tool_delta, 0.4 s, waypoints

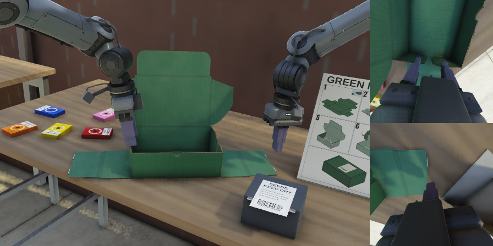R 287 464 964, -2 100 1, 97 2 25, 0. L -123 437 927, 17 98 0, 7 -1 -100, 53. Base. Camera 525, 2 39 92, 100 -5 0

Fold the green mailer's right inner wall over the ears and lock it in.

R500508527498500518500 L498501510499500499501 B500500500
